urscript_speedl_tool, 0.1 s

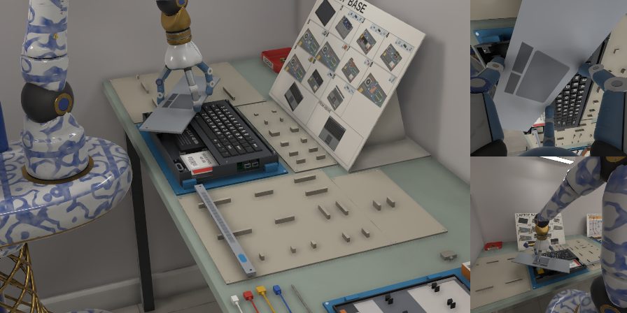R -133 760 1770, 12 99 -3, 96 -12 -25, 116, tips 0 -79 145, 52 30 145, -51 31 145. Base. Camera 832, -1 46 89, 100 3 0

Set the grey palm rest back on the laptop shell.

speedl(in_tool([-0.134, 0.026, 0.003, 0.01, 0.08, -0.69]), a=5)
rq_move(74)
set_thumb([0.000, 0.000, 0.000])
set_index([0.000, 0.000, 0.000])
set_middle([0.000, 0.000, 0.000])
set_base([0.000, 0.000, 0.00])
